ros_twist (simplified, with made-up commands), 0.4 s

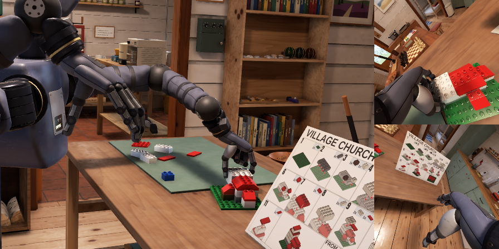R 331 -500 1109, 0 0 -100, 100 0 0, 96, tips 15 -12 123, 21 106 124, 4 106 125, -13 107 122, -28 104 102. L 625 138 861, -1 -1 -100, -96 -28 1, 37, tips 13 -12 124, 17 -84 125, 6 -45 63, -10 -43 56, -22 -42 51. Base. Camera 485 -1348 1295, -1 98 -19, 100 2 5

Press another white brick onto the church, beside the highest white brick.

right_twist: {linear: {x: 0.000, y: 0.000, z: 0.000}, angular: {x: 0.00, y: 0.00, z: 0.00}}
right_gripper: {position: 0.096}
right_thumb: {thumb_x: 0.000, thumb_y: 0.000, thumb_z: 0.000}
right_index: {index_x: 0.000, index_y: 0.000, index_z: 0.000}
right_middle: {middle_x: 0.000, middle_y: 0.000, middle_z: 0.000}
right_ring: {ring_x: 0.000, ring_y: 0.000, ring_z: 0.000}
right_little: {little_x: 0.000, little_y: 0.000, little_z: 0.000}
left_twist: {linear: {x: -0.001, y: 0.001, z: 0.018}, angular: {x: 0.00, y: 0.00, z: 0.00}}
left_gripper: {position: 0.043}
left_thumb: {thumb_x: -0.005, thumb_y: 0.074, thumb_z: 0.010}
left_index: {index_x: 0.002, index_y: -0.074, index_z: 0.010}
left_middle: {middle_x: 0.000, middle_y: 0.000, middle_z: 0.000}
left_ring: {ring_x: 0.000, ring_y: 0.000, ring_z: 0.000}
left_little: {little_x: 0.000, little_y: 0.000, little_z: 0.000}
cmd_vel: {linear: {x: 0.000, y: 0.000}, angular: {z: 0.000}}
